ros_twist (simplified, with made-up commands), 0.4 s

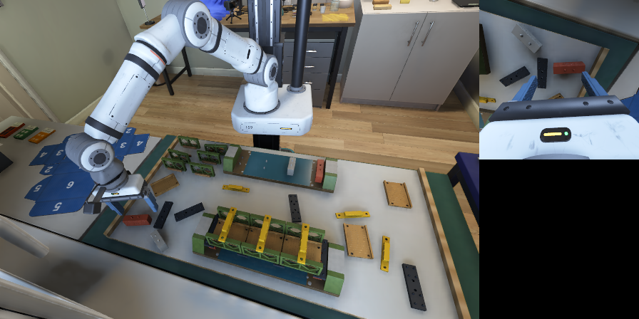R 655 -283 83, -1 1 -100, 22 -98 -1, 89. Camera 926 112 599, -67 -19 -72, -18 98 -10

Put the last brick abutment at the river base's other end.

twist: {linear: {x: 0.018, y: -0.038, z: -0.027}, angular: {x: 0.00, y: 0.01, z: -0.05}}
gripper: {position: 0.089}
